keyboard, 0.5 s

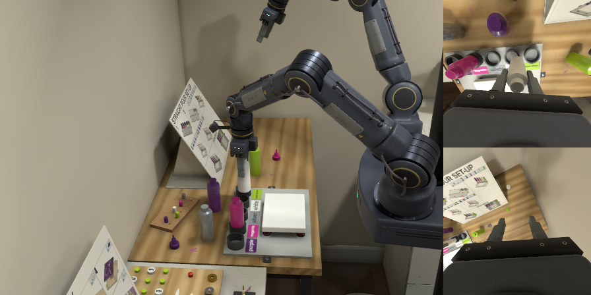R 126 537 1849, -36 91 18, 45 0 89, 52. L 24 814 1352, 1 100 0, 30 0 95, 40. Base. Camera 951, -3 48 88, 100 6 0

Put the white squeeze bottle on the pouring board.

L> a8 f8 s12 x10
